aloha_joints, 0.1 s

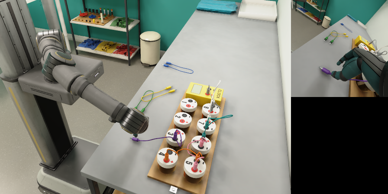R joints 50 80 56 52 -22 84 -92, 508 -127 66, -22 4 -98, 15 99 0, 12, tips 12 22 104, 13 58 105, 5 37 62. Torso joints 582. Base. Camera 768 -670 730, -30 71 -63, 92 38 -1
[0.865, 1.397, 0.983, 0.902, -0.383, 1.461, -1.600, 0.15, 0.012, 0.022, 0.104, 0.013, 0.058, 0.105, 0.005, 0.037, 0.062, 0.582, 0.000, 0.000, 0.000]

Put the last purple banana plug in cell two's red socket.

[0.868, 1.401, 0.979, 0.909, -0.387, 1.453, -1.603, 0.15, 0.012, 0.022, 0.104, 0.012, 0.058, 0.105, 0.005, 0.036, 0.062, 0.582, 0.000, 0.000, 0.000]
